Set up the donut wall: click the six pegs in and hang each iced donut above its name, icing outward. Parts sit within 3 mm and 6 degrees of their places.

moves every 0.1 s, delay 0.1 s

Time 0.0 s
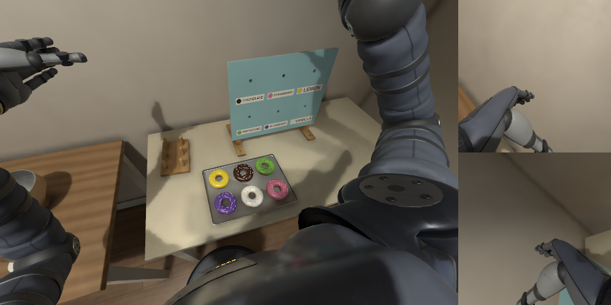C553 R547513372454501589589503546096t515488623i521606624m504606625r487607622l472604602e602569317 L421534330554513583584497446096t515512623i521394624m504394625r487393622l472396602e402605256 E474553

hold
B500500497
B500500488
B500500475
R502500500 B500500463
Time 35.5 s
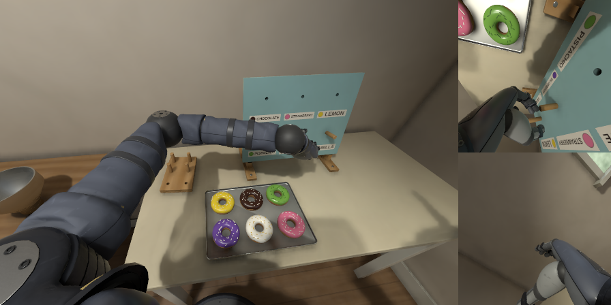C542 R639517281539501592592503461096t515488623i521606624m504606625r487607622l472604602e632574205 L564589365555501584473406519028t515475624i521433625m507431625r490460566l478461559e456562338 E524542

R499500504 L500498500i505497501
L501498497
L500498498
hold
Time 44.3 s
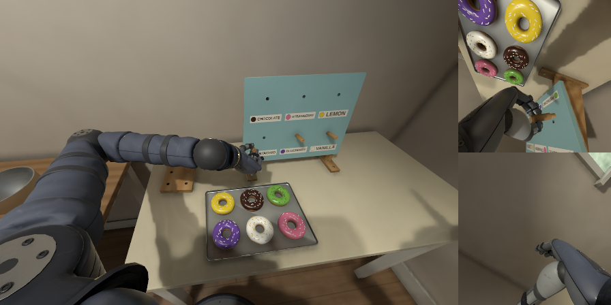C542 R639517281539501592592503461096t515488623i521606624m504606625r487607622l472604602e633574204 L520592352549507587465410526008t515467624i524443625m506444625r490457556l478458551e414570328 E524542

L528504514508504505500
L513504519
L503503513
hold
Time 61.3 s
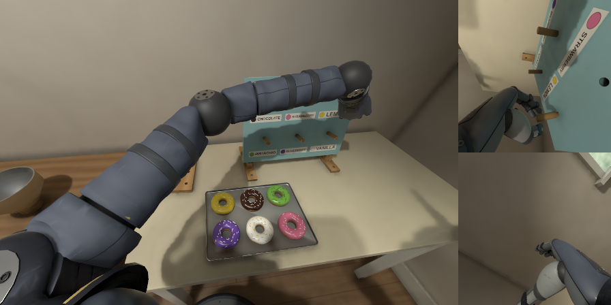C542 R639518281539501592592503461096t515488623i521606624m504606625r487607622l472604602e632574204 L596558376559501581473406521021t514474624i526437626m506438625r490457557l477459551e488545327 E524542

L501488490i498496500r501503504l501502506
L500488497i499499500r501502504l501501503
R499500501 L499491501l501500502
L499495503r500500502l501500502
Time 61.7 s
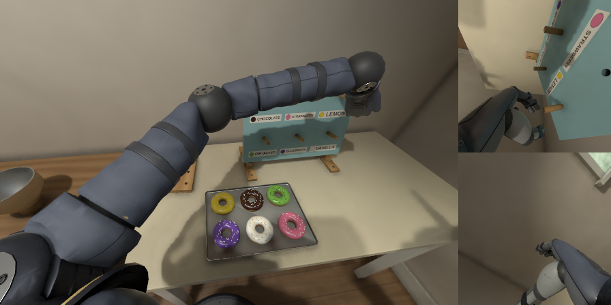C542 R639518281539501592592503461096t515488623i521606624m504606625r487607622l472604602e632574204 L596554372559501581473406521030t515476624i524431626m506431625r490460562l478461556e488542326 E524542

L499498505r500500502
L499500507
L497502510r500499501l500500502
L495503514
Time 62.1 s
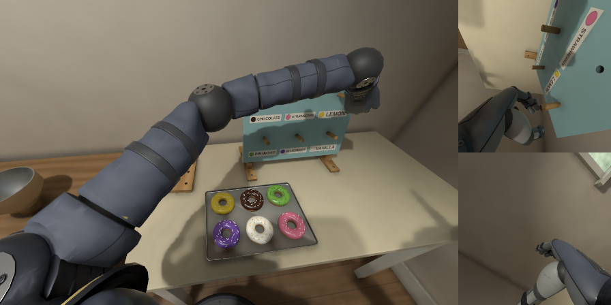C542 R639518281539501592592503461096t515488623i521606624m504606625r487607622l472604602e632574204 L596552374559501581473406521029t515476624i523431625m506431625r491461565l479461558e488542326 E524542

L493505519
L492507522
L493507520500498501500i502498501
L493505517
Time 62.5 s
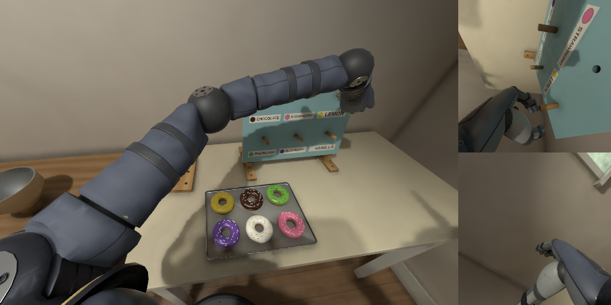C542 R639518281539501592592503461096t515488623i521606624m504606625r487607622l472604602e632574205 L596553377561501580472407522028t515476624i521433624m506431625r491460566l479461560e487544328 E524542

L495502512i504497502
R499500506 L497500506
R499500505 L499499501i505497501
L501498497
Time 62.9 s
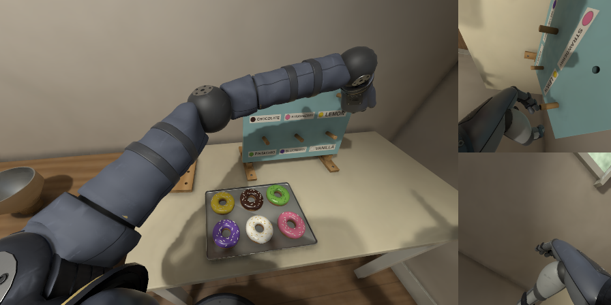C542 R639518281539501592592503461096t515488623i521606624m504606625r487607622l472604602e632574205 L596553376560502580473406523029t515476624i523431626m506431625r491460566l479461560e488543327 E524542

R500500501 L501499498
hold
R500500498 L500500500
L501500500i500501500
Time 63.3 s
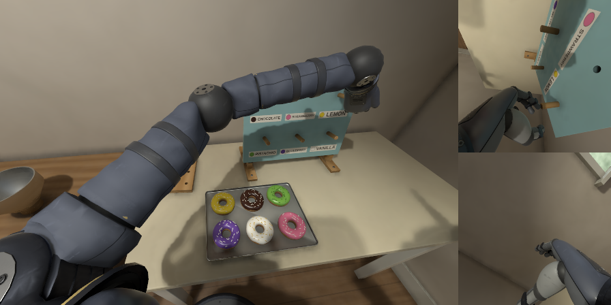C542 R639518281539501592592503461096t515488623i521606624m504606625r487607622l472604602e632574204 L596552374559502581473406522030t515476624i526430626m506431625r491460566l479461560e488542326 E524542

hold
L500499498t500504500i498497500m500496500
L499498489t500508500i498492500m500492500
L495496480499500499500
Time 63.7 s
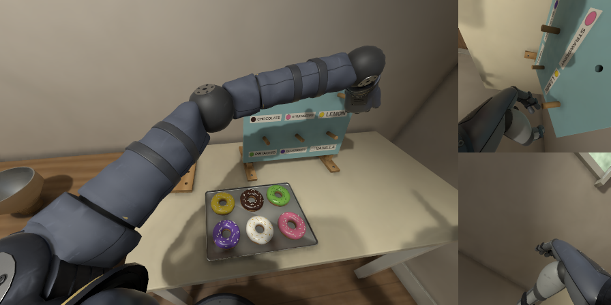C542 R639518281539501592592503461096t515488623i521606624m504606625r487607622l472604602e632574203 L596552373559502581473406521033t515477624i525429626m506429625r491460566l479461560e489542325 E524542

R499499500 L480497475496499498500e477493510
R499499501 L463499476493496497500e462496516
L452503483491495495500e456501518
L448506490490495494500
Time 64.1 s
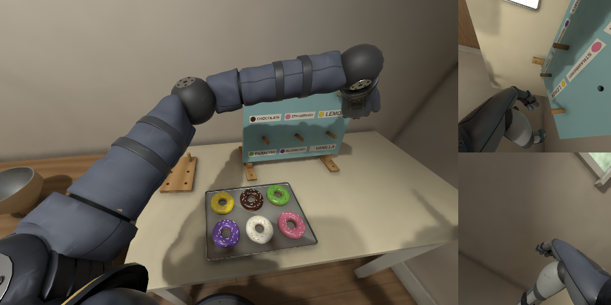C542 R639517281539501592592503461096t515488623i521606624m504606625r487607622l472604602e632574204 L585551363556505583469409527045t515483624i524422626m506423625r491460566l479461560e479540330 E524542

L448508495489495494500
L448508497489494494500
L448509499489494495500
L447510500489494495500
